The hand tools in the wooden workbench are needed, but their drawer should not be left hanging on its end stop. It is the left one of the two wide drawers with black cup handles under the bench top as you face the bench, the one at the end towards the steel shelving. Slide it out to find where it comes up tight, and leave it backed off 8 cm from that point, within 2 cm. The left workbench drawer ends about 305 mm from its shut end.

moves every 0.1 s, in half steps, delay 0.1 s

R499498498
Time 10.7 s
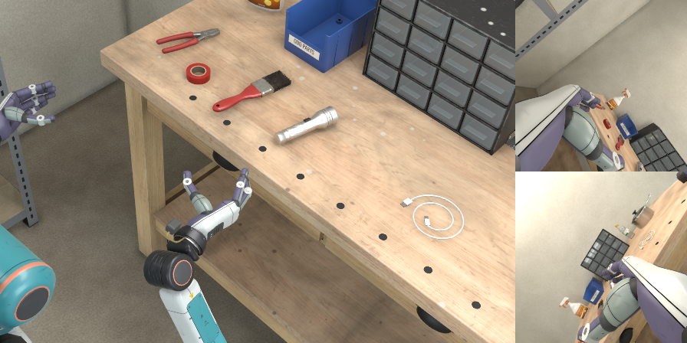C548 R500794512488483598599502512093t515490622i521603619m504605623r487605619l472601598e503875434 L406808576598491517516495401093t515510622i521397619m504395623r487394619l472399598e341889559

Rt507504501i500503499m500501500 L499498498
Rt534523501i501509496m500510498r500504498 L499498498
R500500500t556553489i503523487m500522492r498514493l497504497
Rt551578469i505529479m500531485r497523486l494509493
Rt515586455i504526478m501534477r496529478l491515487
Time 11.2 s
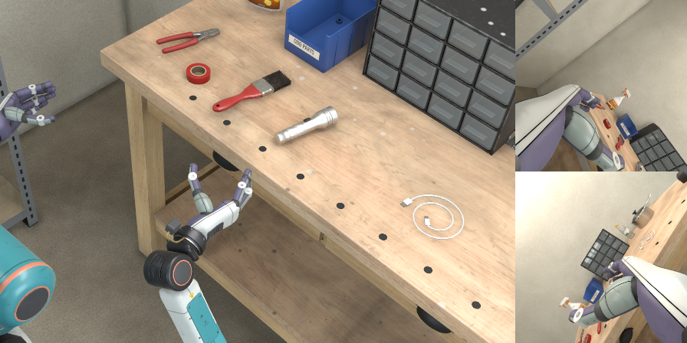C548 R500794512488483598599502512082t562524619i523620611m504621618r486614615l470604597e503875434 L406808575598491517516495401093t515510622i521397619m504395623r487394619l472399598e341889559

Rt486566461r497520483l492515485
Rt480534479i501503496m500509492l495506494
Ri500496503m500499500r499505495l498502497
Ri499484513m500490509r500499501l499499501
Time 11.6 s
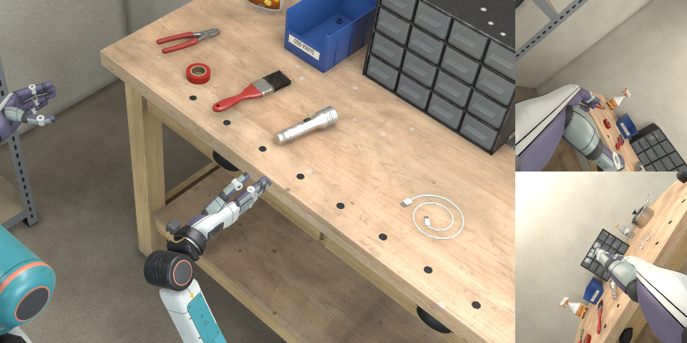C548 R500794512488483598599502512027t561601575i526638595m504648599r483639596l461618584e503875434 L406808575598491517516495401093t515510622i521397619m504395623r487394619l472399598e341889559

Rt502497502i498467516m500472516r501484511l501494505
Rt505495504i498460511m500457515r503463517l503478512
Rt505495503i498470504m500458507r503459513l505466512
Rm500475501r502465504l504469506
